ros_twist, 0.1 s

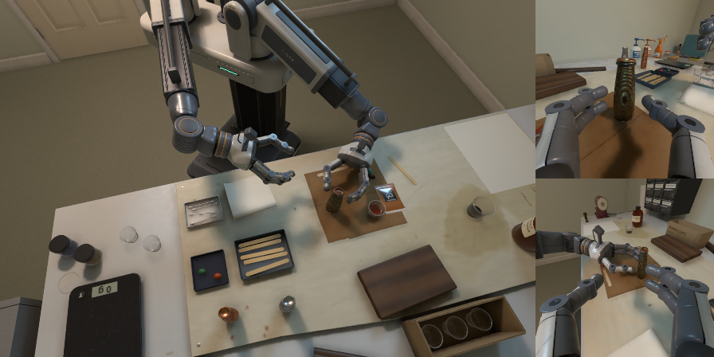R 392 479 141, -41 84 -36, 90 44 1, 57, tips 0 -38 145, 12 36 146, -12 37 146. L 354 617 58, 99 5 -11, 5 -100 -1, 47, tips 0 33 145, 12 -31 146, -12 -32 146. Camera 734 647 728, -41 -28 -87, -52 85 -3

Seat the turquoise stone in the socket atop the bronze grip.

right_twist: {linear: {x: 0.000, y: 0.000, z: 0.000}, angular: {x: 0.00, y: 0.00, z: 0.00}}
right_gripper: {position: 0.058}
right_thumb: {thumb_x: 0.000, thumb_y: 0.000, thumb_z: 0.000}
right_index: {index_x: 0.000, index_y: 0.000, index_z: 0.000}
right_middle: {middle_x: 0.000, middle_y: 0.000, middle_z: 0.000}
left_twist: {linear: {x: -0.066, y: 0.000, z: 0.020}, angular: {x: 0.00, y: 0.66, z: 0.17}}
left_gripper: {position: 0.051}
left_thumb: {thumb_x: 0.000, thumb_y: 0.000, thumb_z: 0.000}
left_index: {index_x: 0.000, index_y: 0.000, index_z: 0.000}
left_middle: {middle_x: 0.000, middle_y: 0.000, middle_z: 0.000}
